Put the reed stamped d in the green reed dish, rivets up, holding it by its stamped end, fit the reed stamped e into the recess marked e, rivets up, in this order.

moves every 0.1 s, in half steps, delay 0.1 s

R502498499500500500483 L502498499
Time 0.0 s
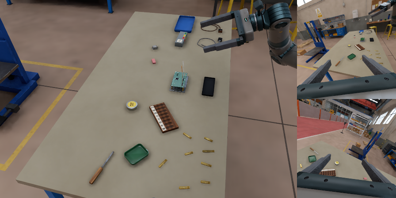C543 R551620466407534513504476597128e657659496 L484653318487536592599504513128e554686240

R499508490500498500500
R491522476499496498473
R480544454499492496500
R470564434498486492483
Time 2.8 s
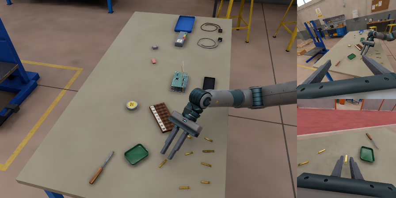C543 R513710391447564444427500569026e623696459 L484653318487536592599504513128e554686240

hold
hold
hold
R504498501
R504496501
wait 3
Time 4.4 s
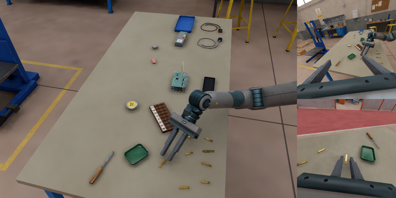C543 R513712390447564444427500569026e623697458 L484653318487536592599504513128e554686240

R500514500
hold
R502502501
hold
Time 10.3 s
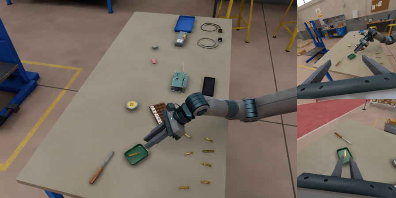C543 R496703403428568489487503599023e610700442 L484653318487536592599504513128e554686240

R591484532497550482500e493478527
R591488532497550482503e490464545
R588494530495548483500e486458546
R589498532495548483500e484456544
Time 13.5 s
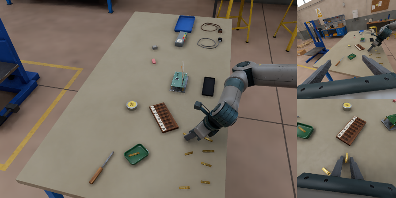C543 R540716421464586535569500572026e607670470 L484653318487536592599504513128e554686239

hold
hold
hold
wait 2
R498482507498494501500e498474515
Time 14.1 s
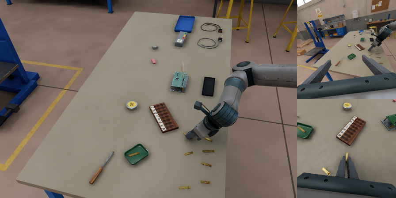C543 R540716421464587535569500572008e607670470 L484653318487536592599504513128e554686240

R492466515498486501500e499444532
R479452533500474500500e510416553
R470452548500462500500e529414562
R463460559500454500500
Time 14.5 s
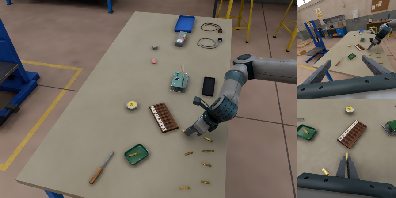C543 R538711424461586531562500578008e607663474 L484653318487536592599504513128e554686240

R460470562498450501500
R461478559498448501500
R461484557498448501500
R462488555498448501500
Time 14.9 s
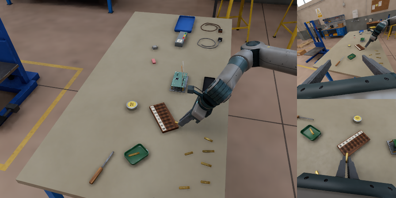C543 R532707433454587519539500592008e616653484 L484653318487536592599504513128e554686240

R462490555499448502500
R464494554499448502500
R464496554501448502500
R463498557501448502500
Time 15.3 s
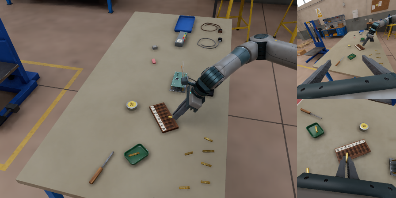C543 R525706442451587505511501599008e625648491 L484653318487536592599504513128e554686240

R461500559501448502500
R458504562499450502500
R460510564499452502500e499486502
R465516556501458502500
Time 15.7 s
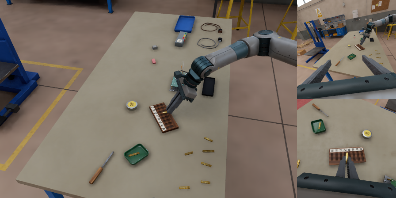C543 R519707452451587491483501599008e629645493 L484653318487536592599504513128e554686240

R472520546501468502500
R481520528501480502500
R492518515
R499512504
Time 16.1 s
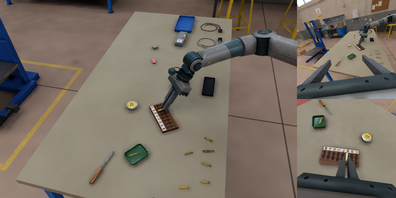C543 R514710459453587482466501594008e628644493 L484653318487536592599504513128e554686240

R502508499
hold
hold
hold
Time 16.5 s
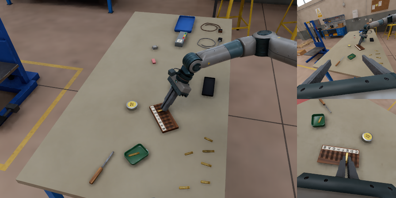C543 R514712459453586482465501594008e628645493 L484653318487536592599504513128e554686239

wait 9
R501500498503498495500
R499502498504498493500
R499504498
R499506498
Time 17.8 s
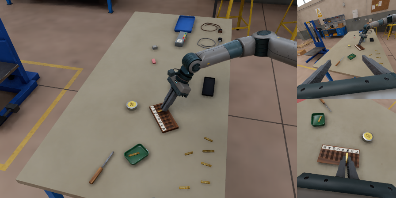C543 R514712459455587483465500594008e627645492 L484653318487536592599504513128e554686239

hold
R502502499
hold
hold
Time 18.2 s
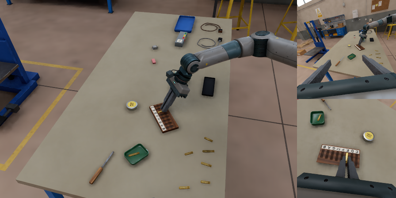C543 R514713459456588483465500594008e625645492 L484653318487536592599504513128e554686239

R502500499
R502500501500502500500
hold
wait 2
R502498499500500500508
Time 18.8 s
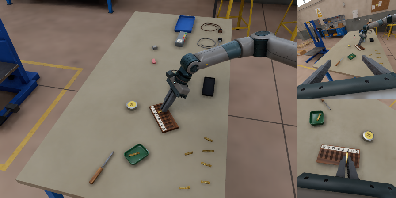C543 R514713459456588484465500594008e625645492 L484653318487536592599504513128e554686239

hold
hold
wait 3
R504482499
R504462501500500500538
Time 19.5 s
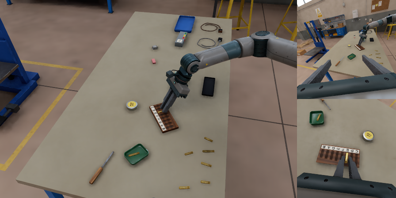C543 R514713459456588484465500594016e625645492 L484653318487536592599504513128e554686239

R509434502
R514414504
R518402505
R521400506
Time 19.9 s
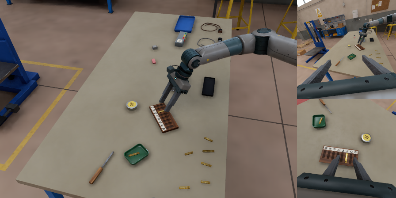C543 R515706459456588484466500594054e627642493 L484653318487536592599504513128e554686239

R523408508
R523418506
R520432504
R516444504
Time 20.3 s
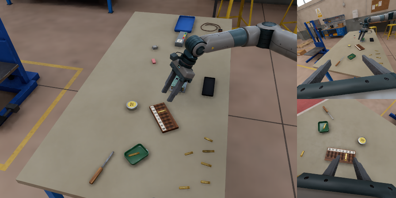C543 R517692460456588484466500594054e629635495 L484653318487536592599504513128e554686239

R511466503
hold
hold
hold
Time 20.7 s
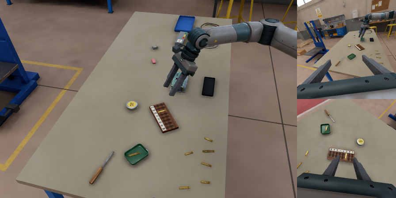C543 R519684461456588484466500594054e631633496 L484653318487536592599504513128e554686239

hold
hold
hold
hold
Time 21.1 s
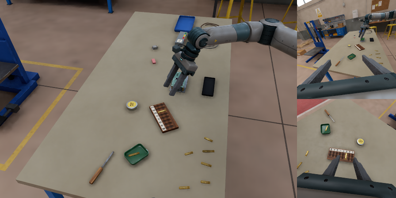C543 R519684461456588484465500594054e631633496 L484653318487536592599504513128e554686240

hold
hold
hold
hold
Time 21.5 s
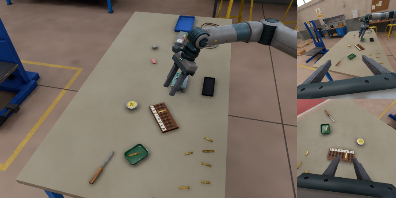C543 R519684461456588484465500594054e631633496 L484653318487536592599504513128e554686240

done
